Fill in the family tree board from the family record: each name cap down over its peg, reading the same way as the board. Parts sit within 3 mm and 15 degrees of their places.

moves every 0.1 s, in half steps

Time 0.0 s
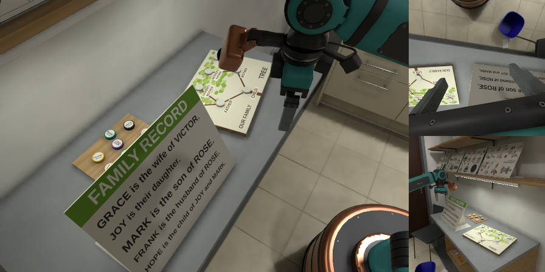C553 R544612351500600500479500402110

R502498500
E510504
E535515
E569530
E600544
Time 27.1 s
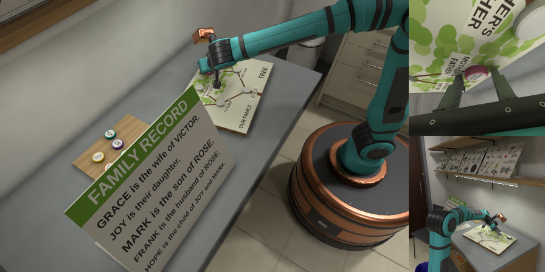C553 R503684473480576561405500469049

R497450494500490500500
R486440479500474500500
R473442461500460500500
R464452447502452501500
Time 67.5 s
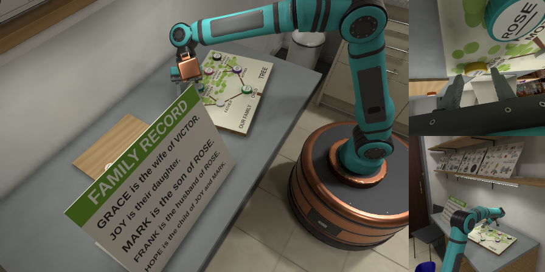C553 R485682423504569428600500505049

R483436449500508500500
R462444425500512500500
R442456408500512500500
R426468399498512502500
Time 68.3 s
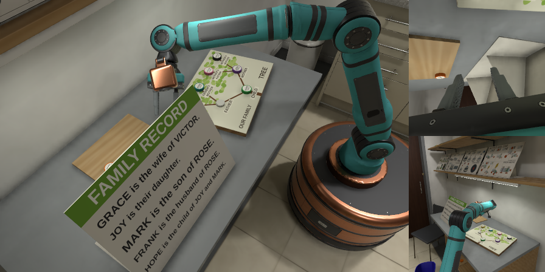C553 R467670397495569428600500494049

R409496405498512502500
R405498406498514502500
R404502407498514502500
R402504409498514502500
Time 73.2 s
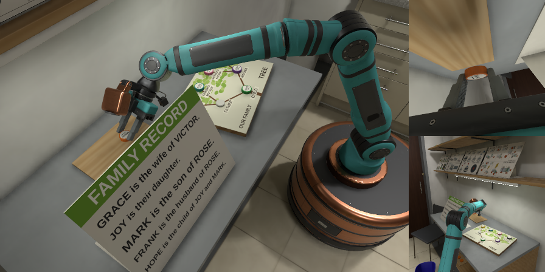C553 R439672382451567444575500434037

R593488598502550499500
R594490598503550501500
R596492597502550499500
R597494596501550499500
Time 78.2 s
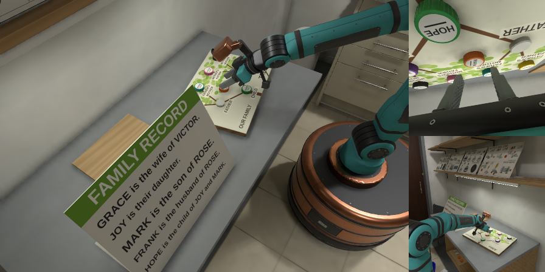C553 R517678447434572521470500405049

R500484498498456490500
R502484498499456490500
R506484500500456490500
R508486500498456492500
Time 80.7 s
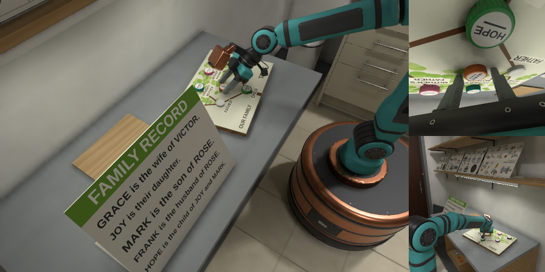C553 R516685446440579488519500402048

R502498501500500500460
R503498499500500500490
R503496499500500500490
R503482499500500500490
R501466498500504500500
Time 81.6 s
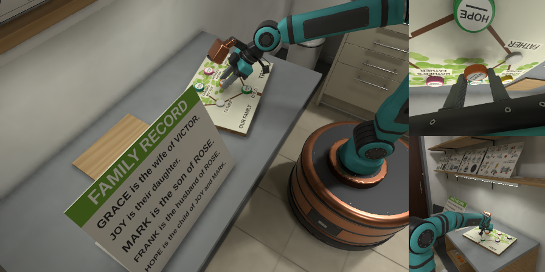C553 R516678446439580496506499400037

R495472483502550502500
R497478477502550502500
R498482474500550500500
R496486472500552500500
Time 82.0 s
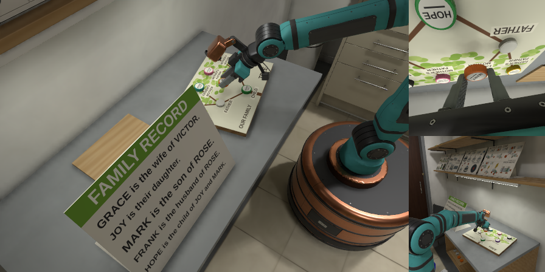C553 R515675443440579514478500403037

R496488470500552500500
R496492470500552502500
R495496470500552502500
R497498470501552502500
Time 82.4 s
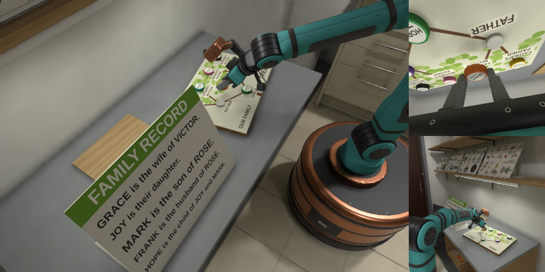C553 R515674438447579530451500413037

R497498469500552500500
R497500470502552499500
R497504470502552499500
R497508471500552500500
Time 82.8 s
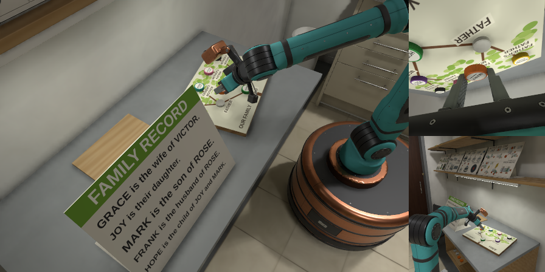C553 R514674434457579544428500431037

R498514474500550500500
R499516477500548500500
R501522484501542499500
R502522488501532498500
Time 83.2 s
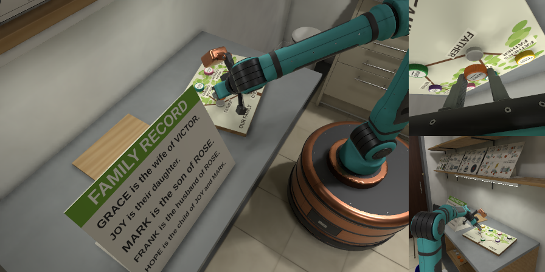C553 R513677430471579554412500453037

R504516495500520500500
R503508499
hold
R502498501500500500500
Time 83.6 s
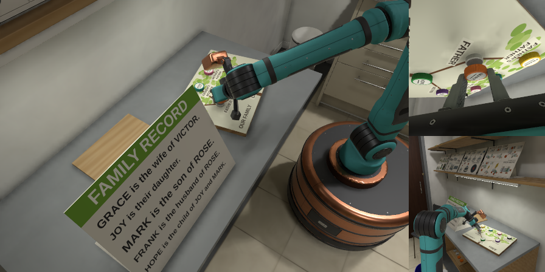C553 R513679429476579557408500461037

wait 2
R501506503
R501516503
R501522503
R501520503
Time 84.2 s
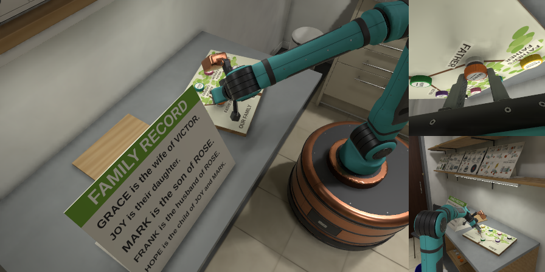C553 R513681429476579557408500461037

R502516501
R502514501
R502514501
R502512501
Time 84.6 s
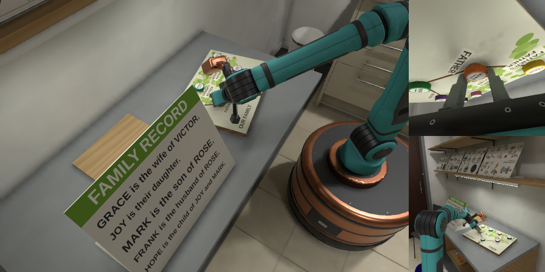C553 R513684429476579557408500461037

R502508501
hold
hold
R502502501500500500518
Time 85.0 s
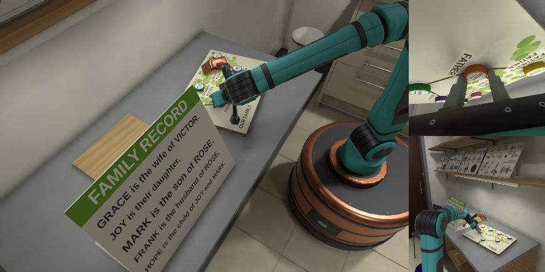C553 R513685429476579557408500461038

hold
hold
hold
R502490501
R502472501
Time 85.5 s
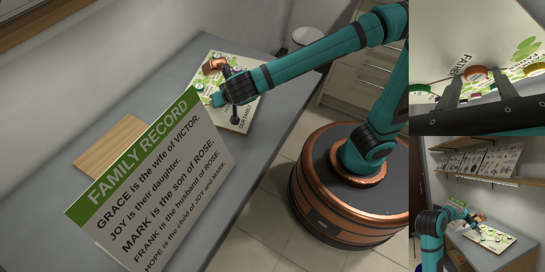C553 R513685429476579557408500461055

R512452503498492499500
R531440510498476499500
R550434515497460498500
R563434518496452499500
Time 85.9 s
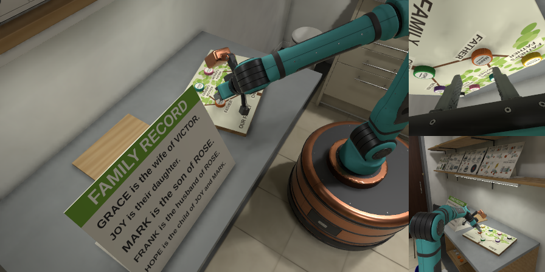C553 R518676431469580552414501449055

R567434519494448498500
R566436519494448497500
R566436519496448496500
R567434517497448497500
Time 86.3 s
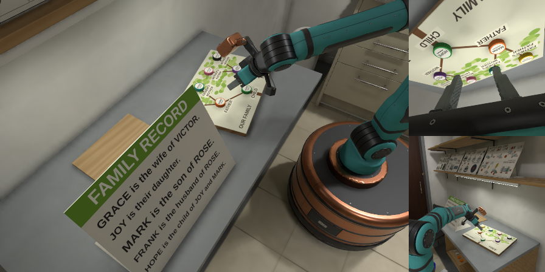C553 R528666434457582539433500426055

R567434518498448497500
R567434517498448497500
R566434518496450497500
R566434517496450495500
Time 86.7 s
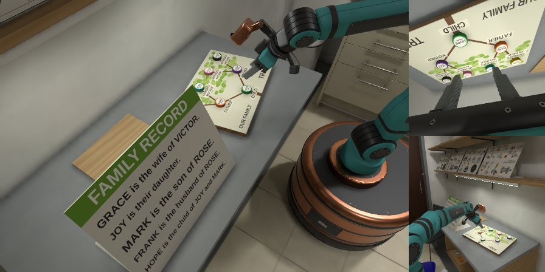C553 R539656437450583524457500410055

R565436517497454497500
R563438516499462496500
R550452512500474498500
R531470507
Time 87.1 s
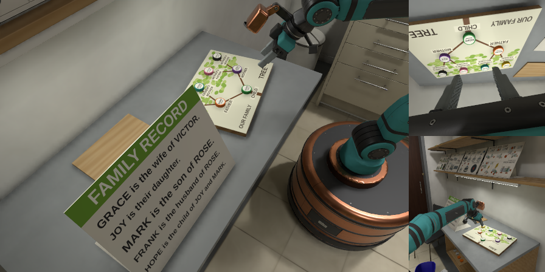C553 R548647439448584513476500403055

hold
hold
hold
hold
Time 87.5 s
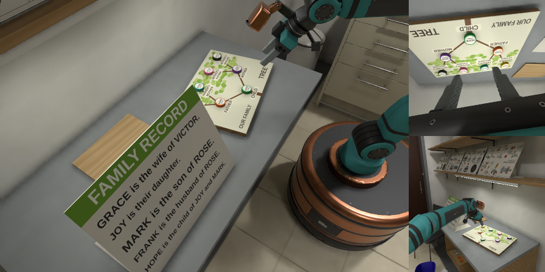C553 R549646439448584512477500403055

hold
hold
hold
hold
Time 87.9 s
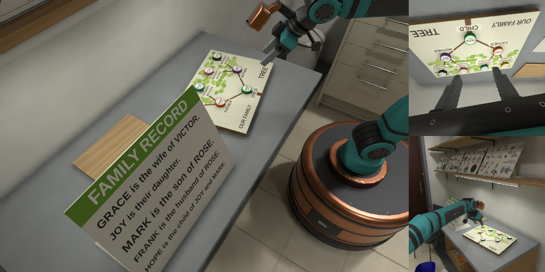C553 R549646439448584512477500403055

done
